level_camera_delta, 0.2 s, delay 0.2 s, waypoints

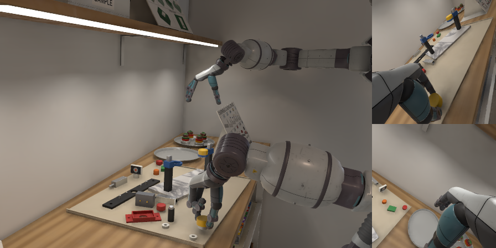R 91 198 1620, 0 100 0, -95 0 30, 119, tips 21 -14 152, 30 130 154, 6 130 155. L 74 456 942, 0 100 0, 58 0 -81, 19, tips 21 -29 153, 23 -84 155, 9 -54 90. Base. Camera 1327, 1 19 98, 100 -5 0

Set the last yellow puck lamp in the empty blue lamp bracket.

R500500500t500500500 L500484500500500500485t501488498i502511497m500500494 B500500500
